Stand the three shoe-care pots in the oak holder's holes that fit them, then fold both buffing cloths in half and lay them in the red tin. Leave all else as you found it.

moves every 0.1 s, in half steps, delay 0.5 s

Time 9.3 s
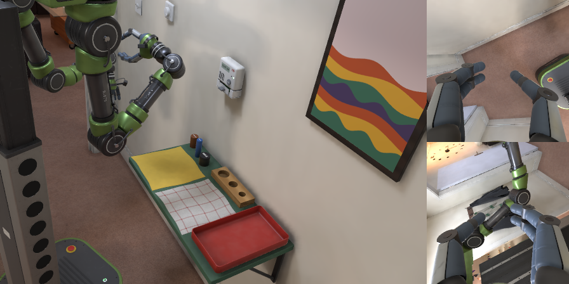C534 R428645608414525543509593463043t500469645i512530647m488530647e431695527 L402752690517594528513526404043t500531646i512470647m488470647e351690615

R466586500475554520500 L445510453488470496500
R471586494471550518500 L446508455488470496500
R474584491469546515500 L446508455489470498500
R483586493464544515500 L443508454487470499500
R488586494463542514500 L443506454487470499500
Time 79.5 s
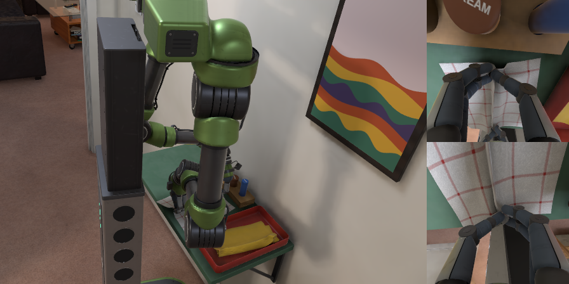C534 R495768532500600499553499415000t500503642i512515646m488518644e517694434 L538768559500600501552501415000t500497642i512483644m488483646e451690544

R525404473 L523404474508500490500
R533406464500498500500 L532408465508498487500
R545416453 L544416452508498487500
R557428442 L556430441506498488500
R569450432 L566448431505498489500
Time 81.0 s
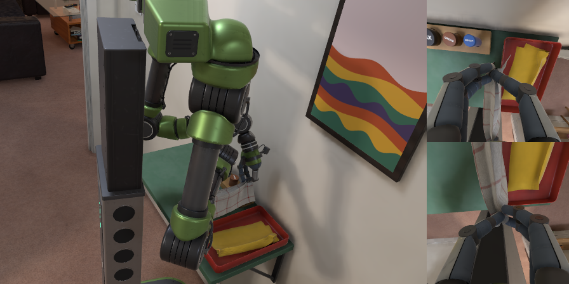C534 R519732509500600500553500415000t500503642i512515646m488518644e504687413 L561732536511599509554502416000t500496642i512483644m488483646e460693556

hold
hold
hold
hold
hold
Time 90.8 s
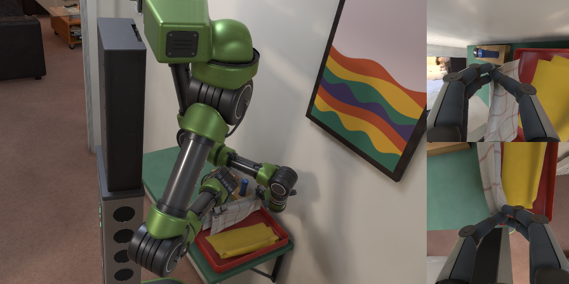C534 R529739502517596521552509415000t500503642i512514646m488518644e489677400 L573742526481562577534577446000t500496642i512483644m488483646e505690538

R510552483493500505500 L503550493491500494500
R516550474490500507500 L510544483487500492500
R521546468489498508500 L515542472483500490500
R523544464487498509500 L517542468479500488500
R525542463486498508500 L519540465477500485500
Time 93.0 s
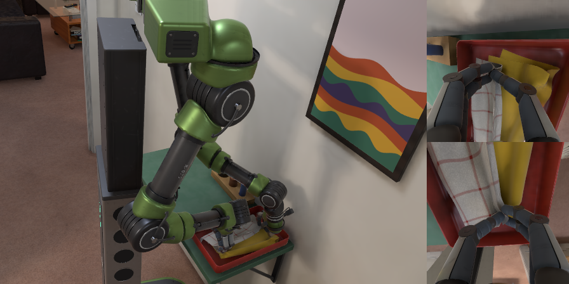C534 R538767488507600504553500415000t500503642i512514646m488518644e478683422 L580768515495584555546551427000t500496642i512483644m488483646e503691540

R512502482492500503500t500495500 L510496483457500474500
R512502479491500501500i500501500 L509498481457500474500
R512502479490500502500 L510498483456500472500
R512500482490500502500 L510496483457500474500
R510494483490500502500 L508488484460498474500
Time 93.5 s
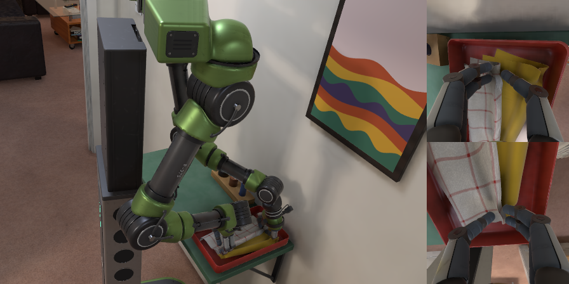C534 R539767486506600504553500415020t500482645i512518646m488520646e476683424 L581768513502590543549536421019t500518645i512481646m488481646e498693544

R508486484491500501500 L508478487465498478500
R505470489494500502500 L505464489
R500454493498500501500 L501450492490500492500
R493440497503500505500 L497438495503500500500
R491436501508500504500 L493436497512500506500
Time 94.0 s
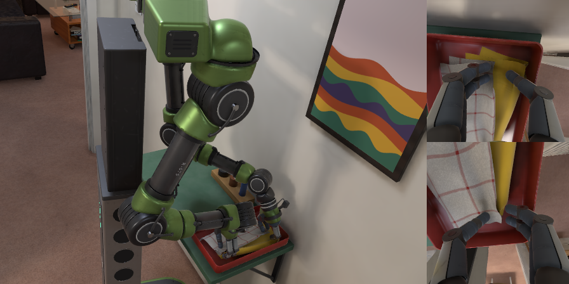C534 R541767482505600498553496415026t500477645i512521647m488521646e476684428 L584768509518597516552504415026t500522645i512479646m488479646e488694550

R491442504509500506500 L493444500515500507500
R491456504 L494456502512500506500
R494472502505500504500 L494474502
hold
hold
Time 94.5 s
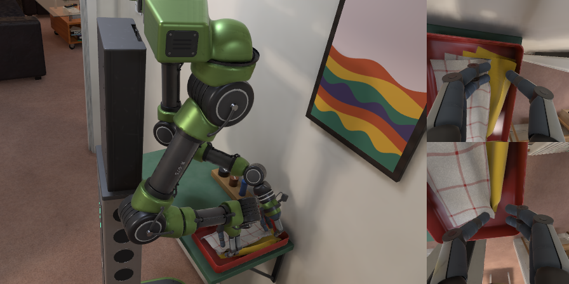C534 R542762480503600495553494415026t500477645i512521647m488521646e476684429 L585761507527596502552487416026t500522645i512479646m488479646e482695553

R498498501 L500496500501500502500
L500498500
hold
hold
R491486504t500496500i500505500m500505500 L491486504500500503500t500505500i500495500m500495500
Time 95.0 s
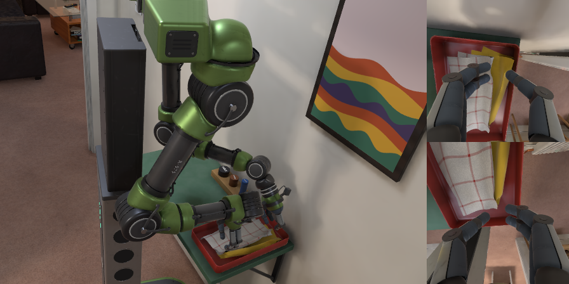C534 R541753481500600500553499415026t500477645i512521647m488521646e473683430 L584753507523597508553495415026t500522645i512479646m488479646e483695552

R482470510t500487500i500513500m500513500 L484470512499500506500t500513500i500486500m500486500
R468444517t500479500i500521500m500521500 L471444521496500512500t500521500i500479500m500479500
R457426526 L459426529495500518500i500482500m500482500
R451414527 L455416534495500521500
R451414527m500505500 L455416534497500520500t500504500
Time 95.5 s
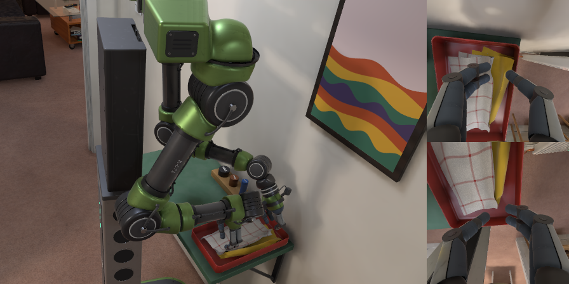C534 R541753481500600500553500415026t500477645i512521647m488521646e473683430 L584753507523597509553496415026t500522645i512479646m488479646e484695552

R459428522i500502500 L462428529497500517500
R468446517 L471446521
R481468511 L480468514499500508500
hold
R494494502
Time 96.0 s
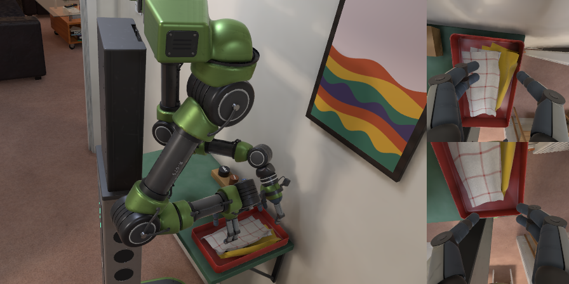C534 R536744484500600500553499415067t500457645i512541647m488541646e473681422 L579744510515599507553498415067t500543645i512459647m488459647e481695553

hold
hold
hold
hold
hold
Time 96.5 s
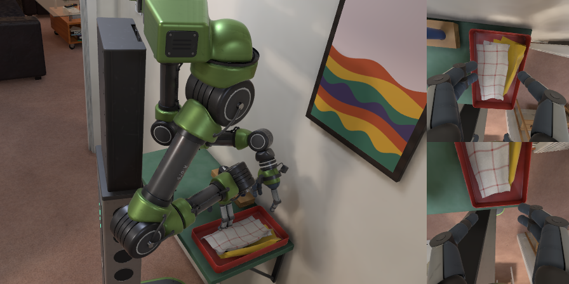C534 R530733487500600500553500415069t500456645i512542647m488543647e476679414 L573734514508600505553500415069t500544645i512457646m488457647e480695554

hold
hold
hold
hold
hold
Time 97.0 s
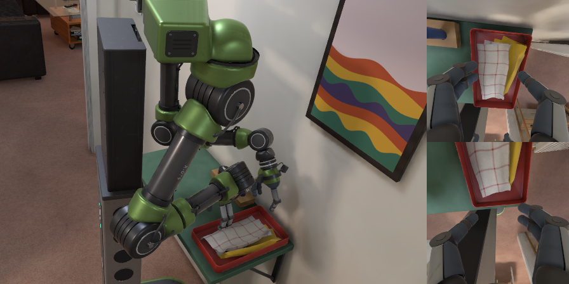C534 R530733487500600500553500415069t500456645i512542647m488543647e476679414 L573733514507600505553501415069t500544645i512457646m488457647e480695554

hold
hold
L498498501
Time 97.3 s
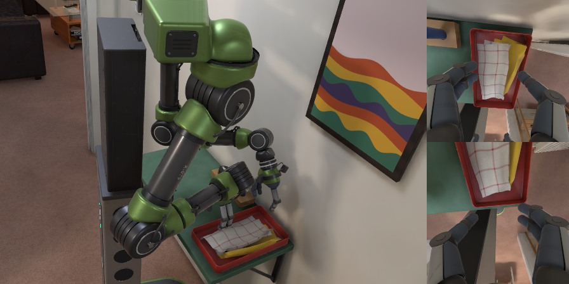C534 R530733487500600500553500415069t500456645i512542647m488543647e476679414 L573733514507600505553501415069t500544645i512457646m488457647e480695554

done
